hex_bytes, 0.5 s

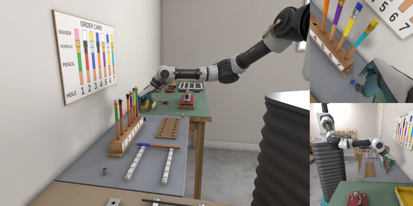R -57 313 1026, 0 100 0, -100 0 -8, 11, tips 15 28 125, 15 65 126, 7 44 74, -10 40 66, -21 39 59. Base. Camera 1254, 0 26 97, 100 1 0

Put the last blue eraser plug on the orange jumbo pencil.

8007F087F800800800E0A800800800800800800800800800800800800800800800800800800
